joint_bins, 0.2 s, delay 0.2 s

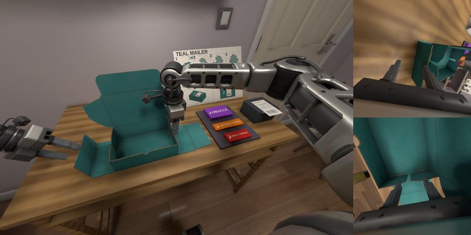R joints 89 32 -92 96 -91 86 -27, 459 -112 82, 2 1 -100, 100 1 2, 56. L joints 63 67 -68 96 -71 68 -160, 456 254 68, 10 -57 -82, -5 -82 56, 57. Torso joints 353. Base. Head -17 41. Camera 119 -24 434, 72 -22 -66, -29 -96 0

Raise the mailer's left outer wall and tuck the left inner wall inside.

128 129 128 129 128 128 128 134 133 115 120 145 99 112 158 138 128 128 128 128 128 128
